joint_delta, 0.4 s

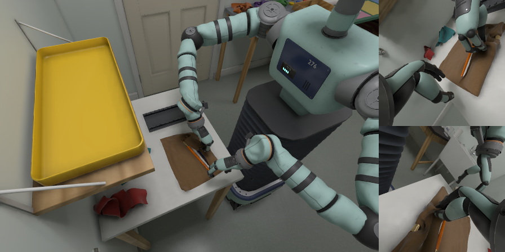R joints 79 38 -84 91 118 -50 -33, 442 9 35, 0 0 -100, -19 98 0, 0, tips 12 33 104, 18 43 105, 3 41 104. L joints 48 56 -57 127 52 -87 90, 449 139 62, 5 -1 -100, -97 25 -5, 40, tips 13 -14 104, 18 -66 105, 4 -66 105. Torso joints 227. Base. Camera 676 337 709, -26 -53 -80, -91 40 3

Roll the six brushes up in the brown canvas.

R513505488506509510498500t502515494i499490496m500497498 L500500500500500500500501t500500500i500500500m500500500 B500500500
